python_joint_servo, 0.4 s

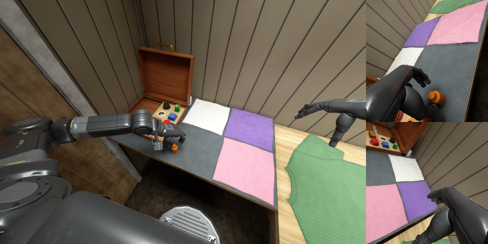R joints 68 70 -48 110 88 -75 2, 450 -299 1102, 0 0 -100, 82 57 0, 96, tips 15 -12 123, 21 106 124, 4 106 125, -13 107 122, -28 104 102. L joints 51 63 -71 126 54 -51 20, 372 168 897, 0 0 -100, -70 71 0, 48, tips 15 -15 125, 23 -78 125, 6 -78 125, -10 -40 66, -22 -39 60. Torso joints 341. Base. Head 18 48. Camera 72 24 1431, 63 21 -75, 31 -95 0
right.servo_j([1.182, 1.213, -0.834, 1.918, 1.531, -1.307, 0.042])
right.gripper.move(0.096)
right.move_thumb(0.015, -0.012, 0.123)
right.move_index(0.021, 0.106, 0.124)
right.move_middle(0.004, 0.106, 0.125)
right.move_ring(-0.013, 0.107, 0.122)
right.move_little(-0.028, 0.104, 0.102)
left.servo_j([0.890, 1.098, -1.245, 2.192, 0.944, -0.885, 0.349])
left.gripper.move(0.048)
left.move_thumb(0.015, -0.015, 0.125)
left.move_index(0.023, -0.078, 0.125)
left.move_middle(0.006, -0.078, 0.125)
left.move_ring(-0.010, -0.040, 0.066)
left.move_little(-0.022, -0.039, 0.060)
torso.move(0.341)
base.move(0.000, 0.000, 0.000)
head.move(0.316, 0.839)

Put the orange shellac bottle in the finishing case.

left.servo_j([0.824, 1.074, -1.269, 2.142, 0.866, -0.824, 0.350])
left.move_little(-0.021, -0.039, 0.060)
